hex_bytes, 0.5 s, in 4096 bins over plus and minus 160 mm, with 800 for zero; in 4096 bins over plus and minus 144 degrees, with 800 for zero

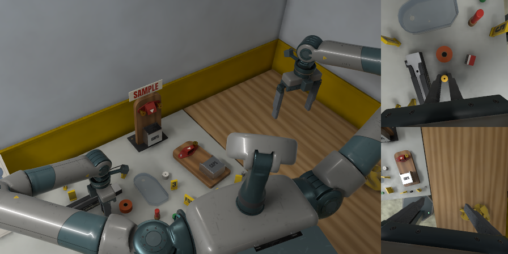R 412 928 1070, 0 100 0, 93 0 37, 128. L -244 1215 814, 1 100 0, 53 -1 -85, 21. Base. Camera 1239, 3 69 72, 100 -5 0

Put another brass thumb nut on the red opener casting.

7FE7FC7FE80080080000087B7D85E37FF8007F9FF1800800800
